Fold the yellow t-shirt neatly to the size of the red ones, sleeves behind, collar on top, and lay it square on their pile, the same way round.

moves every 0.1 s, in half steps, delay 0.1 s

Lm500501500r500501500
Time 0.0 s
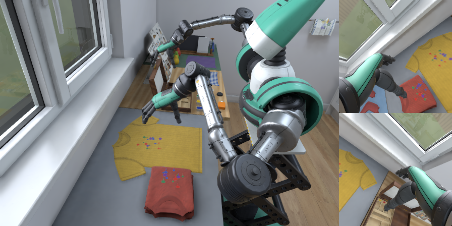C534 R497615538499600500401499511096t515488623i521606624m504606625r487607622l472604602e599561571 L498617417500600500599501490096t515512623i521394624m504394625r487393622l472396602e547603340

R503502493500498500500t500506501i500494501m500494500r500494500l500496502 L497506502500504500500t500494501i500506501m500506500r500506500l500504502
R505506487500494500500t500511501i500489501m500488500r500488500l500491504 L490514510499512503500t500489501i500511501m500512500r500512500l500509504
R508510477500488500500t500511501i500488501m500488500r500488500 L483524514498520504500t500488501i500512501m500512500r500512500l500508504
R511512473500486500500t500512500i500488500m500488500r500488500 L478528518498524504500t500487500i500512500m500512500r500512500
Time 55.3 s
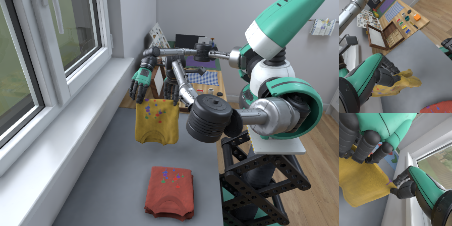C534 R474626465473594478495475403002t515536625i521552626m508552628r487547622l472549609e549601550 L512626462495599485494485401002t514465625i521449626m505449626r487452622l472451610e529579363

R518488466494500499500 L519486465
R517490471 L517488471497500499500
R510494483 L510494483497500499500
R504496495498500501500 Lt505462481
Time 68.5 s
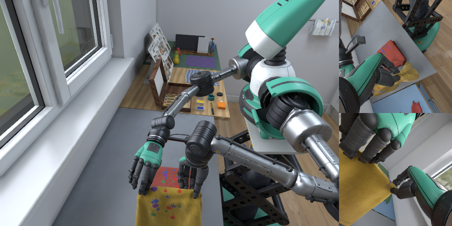C534 R486637359470577444495440420002t515536625i521552626m509553628r487547622l472549609e541611478 L525637355494593463493463407001t514464624i521449626m505449626r487452622l472451610e599595322

hold
R499500506 L500500507498500501500
R501500512499500498500 L502500513
R503500518 L504500519497500499500
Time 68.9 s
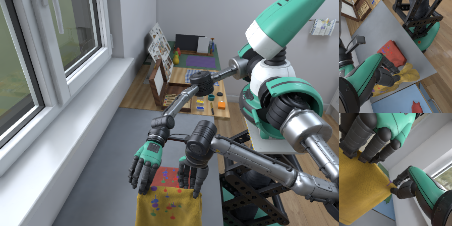C534 R486638360471577444494440420002t515536625i521552626m509553628r487547622l472549609e540611479 L525637357494593463494462408001t514464624i521449626m505449626r487452622l472451610e598594322

R502498520 L503500522497500499500
R502500523 L503500525496500501500
R503500525 L503502525
R504502527 L502504528497500499500e484502499
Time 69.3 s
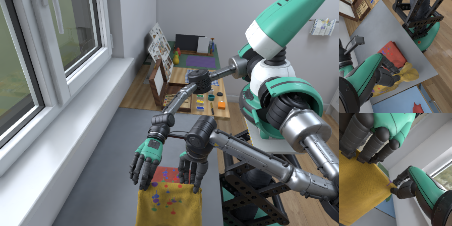C534 R487638364470577444494440420002t515536625i521552626m509553628r487547622l472549609e538611485 L525637361494592460494460409001t514464624i521449626m505449626r487452622l472451610e596594322

R502502530 L503504532497500499500e483504500
R501504533 L504504534496500501500
R502504535 L505504535496500501500
R505504535e491494540 L503506537496500501500
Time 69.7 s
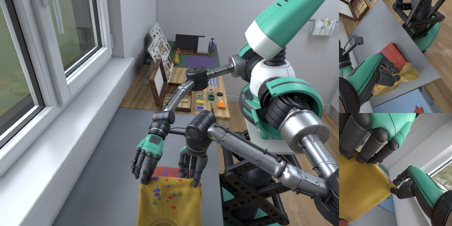C534 R487638370470577444494440420002t515536625i521552626m509553628r487547622l472549609e536611492 L526638368494591458494458410000t514464624i521449626m505449626r487452622l472451610e593594322

R505506538e492494542 L503508539496500501500
R503508539497500499500e495502542 L504510541496500501500
R503510539 L504512541496500501500
R504514541 L505514543496500501500
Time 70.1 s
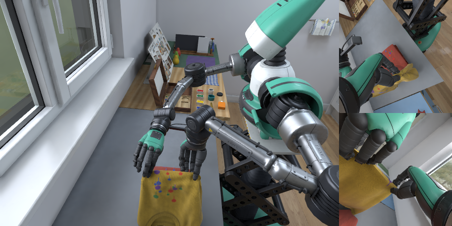C534 R488640378470577443494439421002t515536625i521552626m509553628r487547622l472549609e535611501 L526640376493589455494455411000t514464624i521449626m505449626r487452622l472451610e587593322

R504516541 L505518543494500502500
R504520541497498499500 L504520541494500502500
R504522541 L502522542496500501500
R502524542 L502522542496500501500
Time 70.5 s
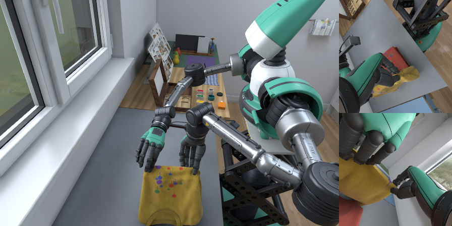C534 R488644387471576442495438422002t515536625i521552626m509553628r487547622l472549609e537616509 L527644384493587451494451413000t514464625i521449626m505449626r487452622l472451610e579592323

R503522539498500501500 L503522539496500501500
R503522537 L503522537496500501500
R503520532 L504520534496500501500
R503518529 L503518529496500501500
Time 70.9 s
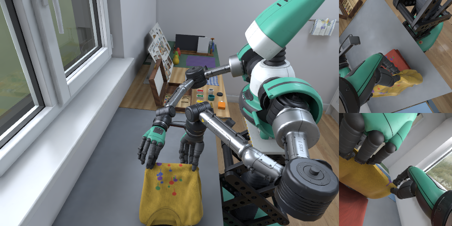C534 R489649394470575441495437422002t515536625i521552626m509553628r487547622l472549609e540622516 L528649392493585448494448415000t514464625i521449626m505449626r487452622l472451610e570592326

R501516526497500499500 L503516525
R501510516 L501510516
hold
R502498499
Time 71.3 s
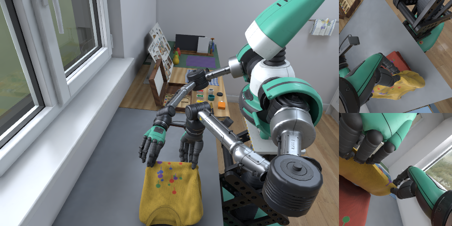C534 R489651398470575441495437423002t515536625i521552626m509553628r487547622l472549609e542626519 L528651396493585447494447415000t514464625i521449626m505449626r487452622l472451610e566592327

hold
hold
hold
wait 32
R500504507 L500504507497500499500
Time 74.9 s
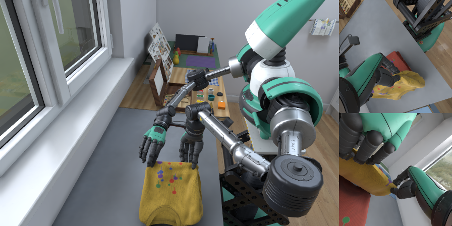C534 R489651398470575441495437423002t515536625i521552626m509553628r487547622l472549609e542626518 L528651395493585448494447415000t514464625i521449626m505449626r487452622l472451610e566592327

R501508516 L501508516
R500514524 L502514523496500501500
R501516526 L501516526496500501500e465494517
R502518528498500501500 L501518529496500501500
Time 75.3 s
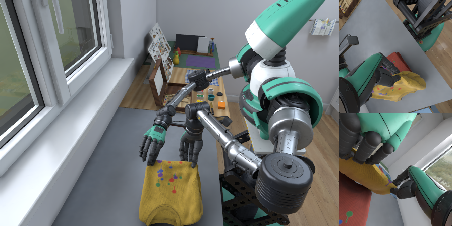C534 R489654402470575441495437423002t515536625i521552626m509553628r487547622l472549609e544629521 L528654399493583445494445417000t514464625i521449626m505449626r487452622l472451610e560592330

R503518529 L501518529496500501500
R502522530497500499500 L503522529496500501500
R502522530 L502522530496500501500
R502526530 L501524529496500501500
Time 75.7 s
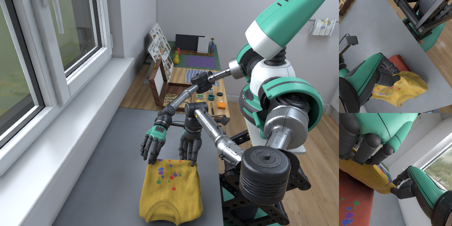C534 R490658408470574439495435424002t515536625i521553626m509553628r487547622l472549609e549634525 L528658405493581442495442419000t514464625i521449626m505449626r487452622l472451610e552592335

R501526529498500501500 L501526529496502501500
R501526526 L502528528496502501500
R501528526497500499500 L504528527496500501500
R503528525497500499500 L503528525496500501500
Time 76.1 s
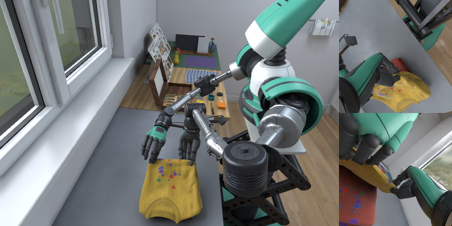C534 R490664414470573438495434425002t515536625i521553626m509554628r487547622l472549609e555640527 L529664411493579439494439421000t514464625i521449626m505449626r487452622l472451610e544594341

R502528523496500501500e523522506 L502528523494500502500
R502528520e522520504 L502526520494500502500
R502528520497500499500 L504528519496500501500
R503526518497500499500 L503526518496500501500
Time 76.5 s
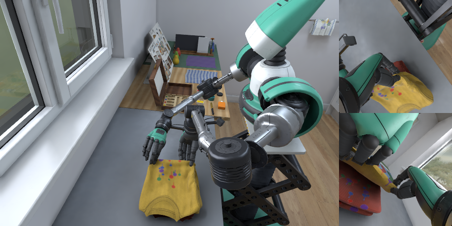C534 R490670418470571437495433426002t515537625i521553626m509554628r487547622l472549609e559644527 L529670415492577436495436424000t514464625i521449626m505449626r487452622l472451610e539597347

R501526516 L501526516496500501500
R502524513497500499500 L502524513496500501500e481506525
R501522512 L501522512
R501520509497500499500 L500518510497500499500
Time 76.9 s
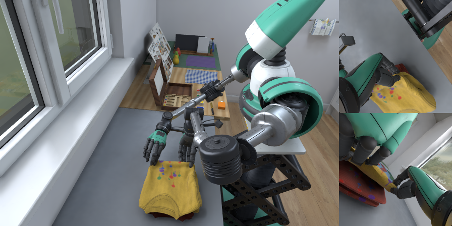C534 R490675421470571436495432427002t515537625i521553626m509554628r487547622l472549609e563648527 L529674418492575434495434425000t514464625i521449626m505449626r487452622l472451610e535599352

R500514507 L502516506
R501510504498500501500 L502510503
L501504502
hold
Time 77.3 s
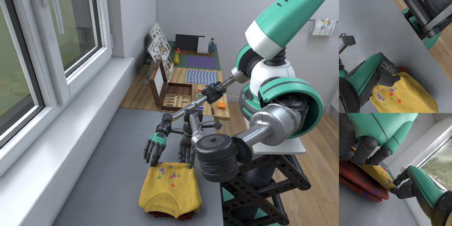C534 R490677422470570435495431428002t515537625i521553626m509554628r487547622l472549609e565650526 L529677419492574433495433426000t514464625i521449626m505449626r487452622l472451610e534600354

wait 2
R499498498499500496500 L499490498499502498500
R498496497498500490500 L496480498498504494500
R496494498496500488500 L492474496496504491500
R494492499497502485500 L490474492498504490500
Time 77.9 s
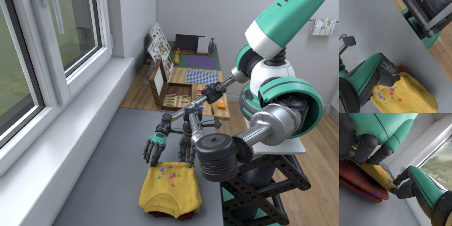C534 R490676421473570434492430429002t515537625i521553626m509554628r487547622l472549609e564649525 L529674418493574433492433427000t514464625i521449626m505449626r487452622l472451610e534599354

R493492497496502483500 L487472492496504488500
R492492496496502483500 L486470490498506487500
R494492495496504483500 L485470489497508485500
R492490496496504481500 L484470487497508485500
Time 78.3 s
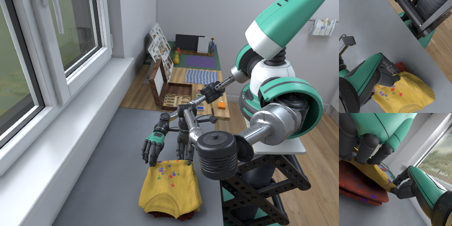C534 R489675420480571432482430431002t515537625i521553626m509554628r487547622l472549609e562648524 L526668416498573432482433429000t514464625i521449626m505449626r487453622l472451610e534596353

R491490494495506479500e482484503 L481466486496508483500
R490488492495506479500e481482501 L478462486497510482500
R490484492497508478500e482484503 L476460483497512482500
R490482492497508478500e484484501 L475460481499514484500
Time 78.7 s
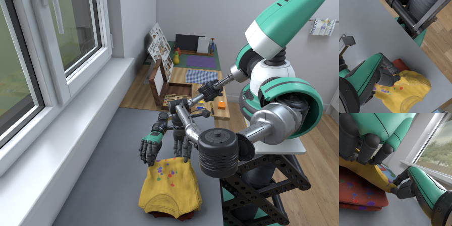C534 R487672419488571431468431435002t514537625i521553626m509554628r487547622l472549609e559645525 L522661413501572430469434432000t514464625i521449626m505449626r487453622l472451610e534594353

R489482491497510478500 L475460481499514484500
R487482492498512480500 L474462479500514483500
R489484491498512480500 L472462478500516483500
R487484492498512480500 L472462478500518483500
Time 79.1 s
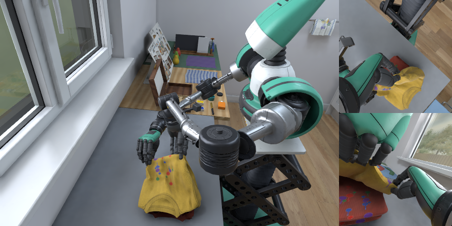C534 R485669417494571430453436439002t514537625i521552626m509554628r487547622l472549609e555640525 L516653409502572430454439435000t515464625i521449626m505449626r487453622l472451610e534592353

R486484490498514480500 L472464478503518483500
R488484489500514478500 L471466476503518483500
R488486489501516480500 L469466476504520485500e498484504
R488486489502516482500 L469468476504520485500e498480504
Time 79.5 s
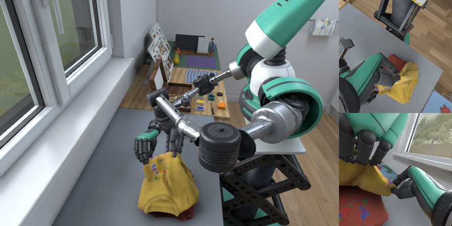C534 R482666415498571430438444445002t514537625i521552626m509554628r487547622l472549609e549633526 L510646404502573432439447441000t515464625i521449626m505449626r487453622l472451610e533590353

R488486489502516482500 L469468476505520487500e496478508
R489488488502516482500 L470470474507520485500e497474507
R488488489503516483500 L469472473508520487500e499472506
R488490489504516485500 L469474473508520487500e501474504
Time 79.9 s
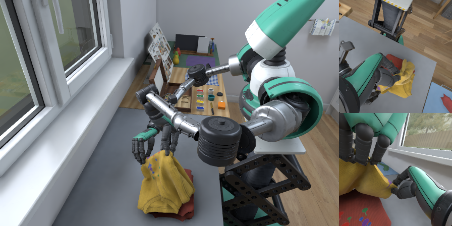C534 R480664413498572431427452452001t513537625i521552626m509554628r487547622l472549609e540616525 L504640399500576435428455447000t515464625i521449626m505449626r487453622l472451610e533585355

R488490489505516487500m496484491 L470478474508518490500e498472508
R488492489506516488500 L470478474508518490500e502470506
R488492489506516488500 L470480474509518492500e500474507
R489492491506516488500 L471482476509516492500e500478507
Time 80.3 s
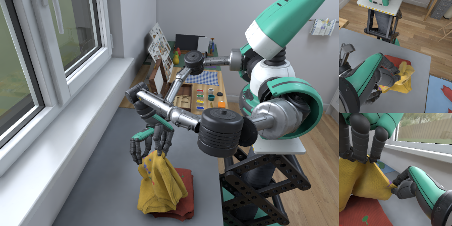C534 R477662411498574433418460459001t512537625i521552626m508554628r487547622l472549609e534599518 L498636394498580440418464455000t515464625i521448626m505449626r487453622l472451610e533579356

R489494491508514490500 L474486477510514493500e500476507
R489494491507512493500 L475488478510514493500e500476507
R492496491505510494500 L477490482508512494500e499482506
R493496493505510494500 L481492484507510495500
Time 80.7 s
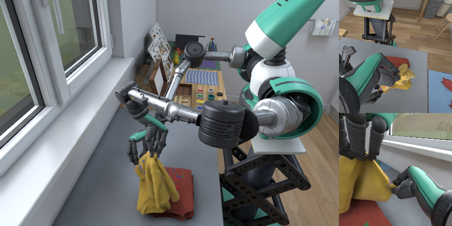C534 R474661409496577436411468467001t512537625i521552626m508554628r487547622l472549609e533589510 L492633389496585447412472462000t515464625i521448626m505449626r487452622l472451610e533575358

L488494489503506498500
hold
hold
hold
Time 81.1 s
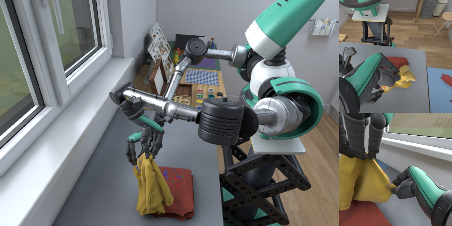C534 R474660408496578438410470469001t512537625i521552626m508554628r487547622l472549609e533586507 L490633388496586448411474464000t515464625i521448626m505449626r487452622l472451610e533575358

R500500500
hold
hold
hold
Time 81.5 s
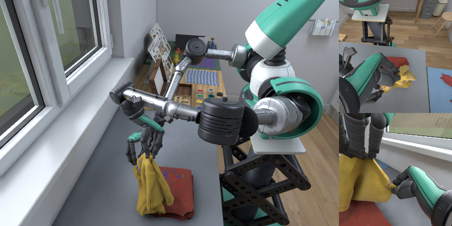C534 R474660408496578438410470469001t512537625i521552626m508554628r487547622l472549609e533586507 L490633388496585448411474464000t515464625i521448626m505449626r487452622l472451610e533575358

hold
hold
hold
hold
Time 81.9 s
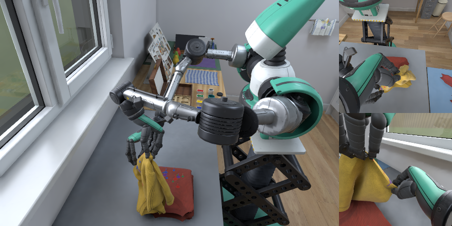C534 R474660408496578438410470469001t512537625i521552626m508554628r487547622l472549609e533586507 L490633388496585448411473464000t515464625i521448626m505449626r487452622l472451610e533575358

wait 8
L503500501
R505500504498498501500 L509502506498498501500
R507502507496494505500 L515506511497494502500
R510502508495490506500 L520508518495490503500
R511502509493488507500 L525510522492486506500
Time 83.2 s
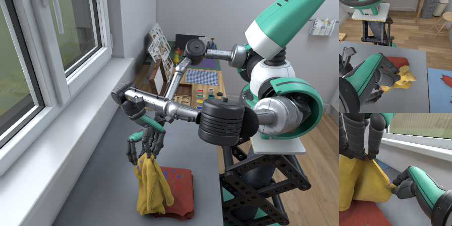C534 R475661409496577436411468467001t512537625i521552626m508554628r487547622l472549609e533589511 L492634389496585447412472462000t515464625i521448626m505449626r487452622l472451610e533575357

R513504508494486509500 L529510524490486507500
R512506511495486511500 L530512523490484507500
R512506511494486512500 L531516524491484508500
R512506511494484512500 L530518526490482510500
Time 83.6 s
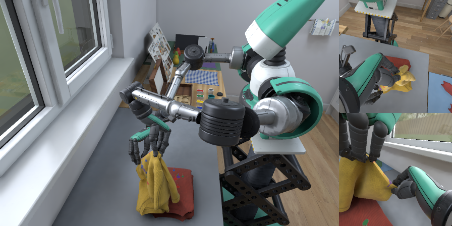C534 R477662411497575434417461460001t512537625i521552626m508554628r487547622l472549609e534600519 L498636394498581441418465455000t515464625i521448626m505449626r487452622l472451610e533575357

R512508511495484513500 L531520527491482511500
R512506511495484513500 L531520527492482510500
R514508510496484515500 L531522524494482512500
R512510511496484515500 L529524524494482512500e498494501
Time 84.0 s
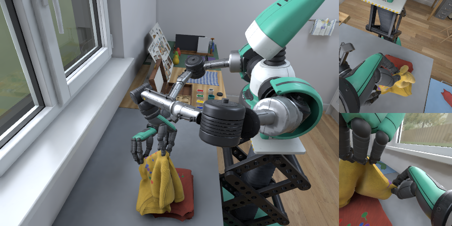C534 R480663413498572431426452452001t513537625i521552626m508554628r487547622l472549609e541619526 L504640399500576436427456448000t515464625i521448626m505449626r487453622l472451610e534576357

R512510511496486515500e552596505 L528524522494482512500
R511510512497488514500e548578496 L528524522494482512500
R510504508499488516500e540556492 L526522521496484512500
R512510506499488516500 L525526519498486511500
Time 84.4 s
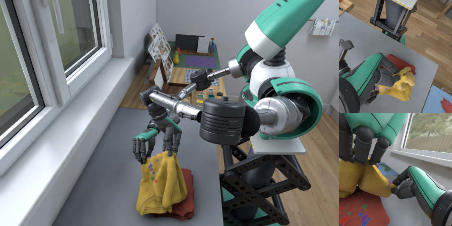C534 R482666415497571430437445446001t513537625i521552626m508554628r487547622l472549609e550635526 L510645404502573432438447442000t515464625i521448626m505449626r487453622l472451610e533574357

R511508505497490514500 L520522515498488511500
R509508506499490513500 L517520515497488509500
R507506507501492512500 L516516513498490508500
R506504505500494510500 L515514511500492507500
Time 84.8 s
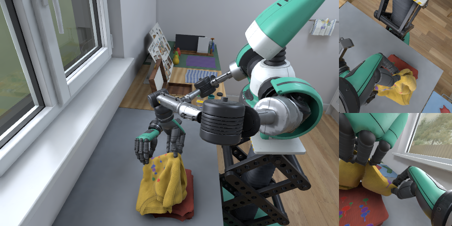C534 R484668417495571430447439441001t513537625i521552626m507554628r487547622l472549609e555641525 L514650407503572431447442438000t515464625i521449626m505449626r487453622l472451610e533575357

L509508506
hold
L500500500
hold
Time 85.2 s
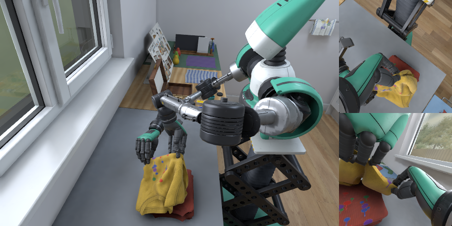C534 R484668417494571430450437441001t513537625i521552626m507554628r487547622l472549609e556642525 L515652408503572431450441436000t515464625i521449626m505449626r487453622l472451610e533575357

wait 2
R499486491503498505500 L502492492502498503500
R497472482506498508500 L501486484506496508500
R497460478506498513500 L504480481508496512500
R497458478507498514500 L505480479508496512500
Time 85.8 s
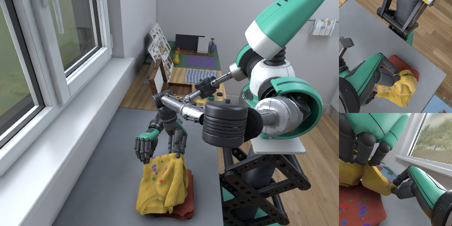C534 R484665415492572431453437439001t513537625i521552626m507554628r487547622l472549609e552638525 L516650406501574433454441434000t515464625i521449626m505449626r487453622l472451610e537575352

R497454478507496514500 L506478481509496513500
R495452479509496516500e466452504 L505478482510496515500
R496452481508498519500e466446504 L504476485511496516500t505463482
R496452483508498519500 L504476485511494516500
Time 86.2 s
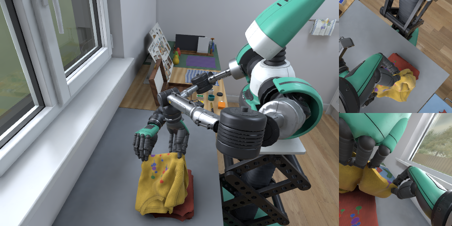C534 R482655410484575436462435434001t513537625i521552626m507554628r487547622l472549609e546629525 L516645402494579439462442428000t514464625i521449626m505449626r487453622l472451610e544574344

R497450482510496518500 L505474487511494516500
R497452485511496519500 L506474488511494516500
R496452488512496521500 L506474491513494518500
R496454491512496521500e474426501 L504474492513494518500
